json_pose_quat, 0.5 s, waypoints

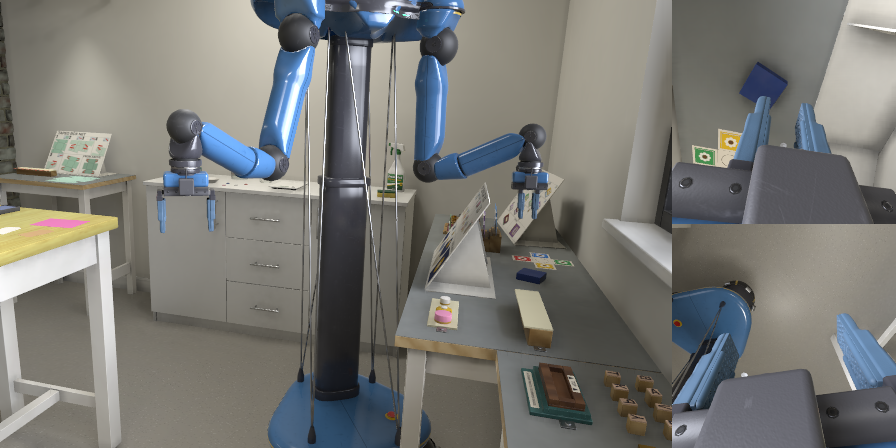R 359 -531 1038, 0 0 -100, 0 -100 0, 94. L 309 425 1031, 9 0 -100, -51 -86 -5, 26. Base. Camera 1557 -556 1318, -93 30 -22, 29 95 4
{"right": {"position": [0.359, -0.531, 1.038], "rotation": [0.000, 1.000, 0.000, 0.000], "gripper": 0.094}, "left": {"position": [0.309, 0.425, 1.031], "rotation": [0.013, -0.963, 0.267, -0.041], "gripper": 0.026}, "base": [0.000, 0.000, 0.000]}

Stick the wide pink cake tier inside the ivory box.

{"right": {"position": [0.360, -0.531, 1.038]}, "left": {"position": [0.444, 0.276, 1.051], "rotation": [0.016, -0.961, 0.267, -0.075]}}
